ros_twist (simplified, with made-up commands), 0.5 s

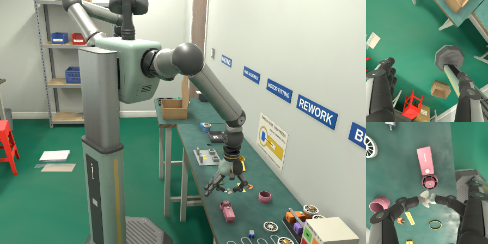R 78 -615 72, 1 -2 -100, -69 73 -2, 29, tips 0 -25 129, 23 88 140, 0 22 131, -23 87 141. L 313 464 376, 0 0 -100, 0 -100 0, 126, tips 0 76 145, 23 -74 147, 0 -74 147, -23 -74 147. Base. Camera -759 -1164 727, 67 65 -35, 71 -71 4

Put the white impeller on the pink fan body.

right_twist: {linear: {x: -0.027, y: -0.006, z: -0.040}, angular: {x: -0.02, y: -0.01, z: 0.18}}
right_gripper: {position: 0.015}
right_thumb: {thumb_x: 0.000, thumb_y: 0.000, thumb_z: 0.000}
right_index: {index_x: 0.000, index_y: 0.000, index_z: 0.000}
right_middle: {middle_x: 0.000, middle_y: 0.000, middle_z: 0.000}
right_ring: {ring_x: 0.000, ring_y: 0.000, ring_z: 0.000}
left_twist: {linear: {x: 0.000, y: -0.001, z: 0.000}, angular: {x: 0.00, y: 0.00, z: 0.00}}
left_gripper: {position: 0.126}
left_thumb: {thumb_x: 0.000, thumb_y: 0.000, thumb_z: 0.000}
left_index: {index_x: 0.000, index_y: 0.000, index_z: 0.000}
left_middle: {middle_x: 0.000, middle_y: 0.000, middle_z: 0.000}
left_ring: {ring_x: 0.000, ring_y: 0.000, ring_z: 0.000}
cmd_vel: {linear: {x: 0.000, y: 0.000}, angular: {z: 0.000}}
